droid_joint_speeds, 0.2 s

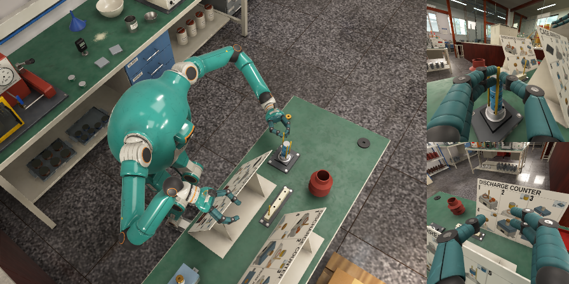R joints 40 71 25 131 -118 83 -58, 519 -344 336, 89 13 -44, 15 -99 1, 42, tips 0 -30 145, 12 30 147, -12 29 146. L joints 53 75 -51 105 -139 -23 -61, 570 157 156, 58 -81 6, -81 -58 0, 2, tips 0 10 146, 12 -9 147, -12 -9 147. Torso joints 423. Base. Camera 729 -835 1531, -27 51 -82, 93 36 -8

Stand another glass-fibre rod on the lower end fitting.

[0.00, 0.00, 0.00, 0.00, 0.00, 0.00, 0.00, 0.67, 0.000, 0.000, 0.000, 0.000, 0.000, 0.000, 0.000, 0.000, 0.000, 0.05, -0.06, -0.03, -0.05, -0.02, 0.02, 0.01, 1.00, 0.000, 0.000, 0.000, 0.000, 0.000, 0.000, 0.000, 0.000, 0.000, 0.000, 0.000, 0.000, 0.00]
